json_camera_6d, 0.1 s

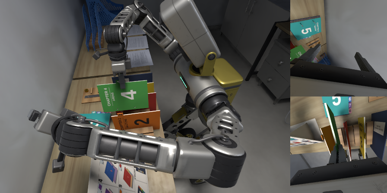R -94 -48 704, 6 81 58, -9 -58 81, 3. L -270 72 493, -65 -6 76, -67 -43 -60, 110. Base. Camera 728, -5 -68 -74
{"right": {"position": [-0.094, -0.048, 0.704], "rotation": [-0.994, 0.106, -0.039, -0.093, -0.575, 0.813], "gripper": 0.003}, "left": {"position": [-0.270, 0.072, 0.493], "rotation": [-0.361, 0.901, -0.241, -0.672, -0.430, -0.603], "gripper": 0.110}, "base": [0.000, 0.000, 0.000]}

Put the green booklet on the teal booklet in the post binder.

{"right": {"position": [-0.129, -0.052, 0.714], "rotation": [-0.996, 0.088, -0.030, -0.065, -0.440, 0.896], "gripper": 0.000}, "left": {"position": [-0.270, 0.072, 0.493], "rotation": [-0.362, 0.900, -0.241, -0.673, -0.431, -0.601], "gripper": 0.110}, "base": [0.000, 0.000, 0.000]}
